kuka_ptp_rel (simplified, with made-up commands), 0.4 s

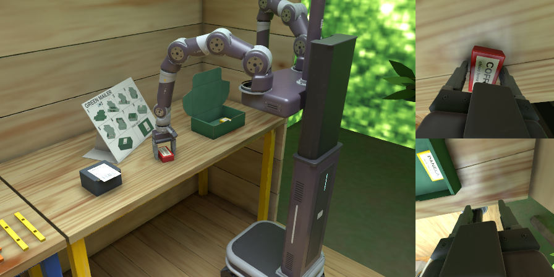R joints 11 40 24 118 -7 -1 -3, 344 -241 142, -1 0 -100, 0 -100 0, 61. L joints 29 67 26 74 1 13 -49, 410 378 14, 0 0 -100, -34 -94 0, 74. Torso joints 852. Base. Camera -742 1306 826, 62 -65 -45, -72 -69 1

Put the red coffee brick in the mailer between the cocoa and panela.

R: PTP_REL {A1 -0.02, A2 -0.02, A3 0.03, A4 -0.04, A5 0.05, A6 0.04, A7 -0.03}
L: PTP_REL {A1 0.05, A2 -0.01, A3 -0.04, A4 0.00, A5 -0.04, A6 0.18, A7 -0.01}
L: GRIP(71.1)
